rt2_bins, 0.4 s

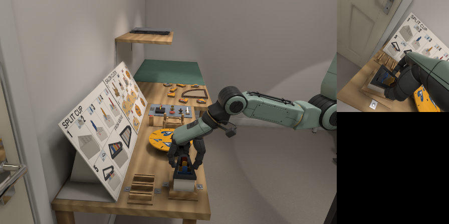R 561 204 95, 2 -1 -100, 98 20 1, 34, tips 19 19 149, 20 89 150, 8 54 76, -13 51 68. Camera 469 862 567, 21 -89 -40, -97 -25 5

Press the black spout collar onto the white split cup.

0 128 128 120 128 128 128 216 130 149 121 131 109 120 128 128 128 128 129 127
